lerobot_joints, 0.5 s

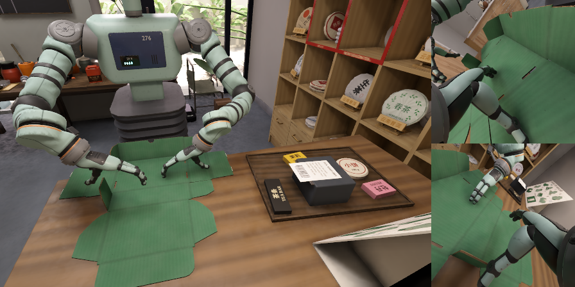R joints 54 27 -29 72 102 -92 -17, 548 -81 940, -2 3 -100, 21 98 3, 81, tips 13 -31 89, 18 110 89, 4 111 90. L joints 38 35 -36 90 101 -84 -27, 452 103 857, 2 -2 -100, -2 100 -2, 81, tips 13 32 88, 18 -110 89, 4 -111 91. Torso joints 293. Base. Camera 1007 64 1336, -81 20 -55, 24 97 0
{"right_j1.pos": 54.3, "right_j2.pos": 26.9, "right_j3.pos": -29.5, "right_j4.pos": 72.0, "right_j5.pos": 102.0, "right_j6.pos": -92.3, "right_j7.pos": -16.8, "right_grip.pos": 100, "right_thumb_x.pos": 13.2, "right_thumb_y.pos": -30.9, "right_thumb_z.pos": 88.9, "right_index_x.pos": 18.2, "right_index_y.pos": 109.6, "right_index_z.pos": 89.3, "right_middle_x.pos": 3.8, "right_middle_y.pos": 111.0, "right_middle_z.pos": 90.4, "left_j1.pos": 38.1, "left_j2.pos": 34.9, "left_j3.pos": -36.2, "left_j4.pos": 90.3, "left_j5.pos": 100.8, "left_j6.pos": -84.3, "left_j7.pos": -27.3, "left_grip.pos": 100, "left_thumb_x.pos": 13.1, "left_thumb_y.pos": 31.5, "left_thumb_z.pos": 88.5, "left_index_x.pos": 18.1, "left_index_y.pos": -110.0, "left_index_z.pos": 89.4, "left_middle_x.pos": 3.7, "left_middle_y.pos": -110.7, "left_middle_z.pos": 90.6, "t1.pos": 292.9, "forward.pos": 0.0, "left.pos": 0.0, "turn_left.pos": 0.0}

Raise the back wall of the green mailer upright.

{"right_j1.pos": 59.5, "right_j2.pos": 17.5, "right_j3.pos": -27.4, "right_j4.pos": 45.4, "right_j5.pos": 97.3, "right_j6.pos": -83.2, "right_j7.pos": -37.5, "right_grip.pos": 100, "right_thumb_x.pos": 12.7, "right_thumb_y.pos": -30.9, "right_thumb_z.pos": 89.4, "right_index_x.pos": 18.2, "right_index_y.pos": 109.7, "right_index_z.pos": 89.2, "right_middle_x.pos": 3.9, "right_middle_y.pos": 111.0, "right_middle_z.pos": 90.4, "left_j1.pos": 38.1, "left_j2.pos": 34.1, "left_j3.pos": -37.3, "left_j4.pos": 88.5, "left_j5.pos": 99.3, "left_j6.pos": -84.5, "left_j7.pos": -27.3, "left_grip.pos": 100, "left_thumb_x.pos": 12.9, "left_thumb_y.pos": 21.5, "left_thumb_z.pos": 95.6, "left_index_x.pos": 18.1, "left_index_y.pos": -109.9, "left_index_z.pos": 89.4, "left_middle_x.pos": 2.5, "left_middle_y.pos": -86.0, "left_middle_z.pos": 100.5, "t1.pos": 292.1, "forward.pos": 0.0, "left.pos": 0.0, "turn_left.pos": 0.0}
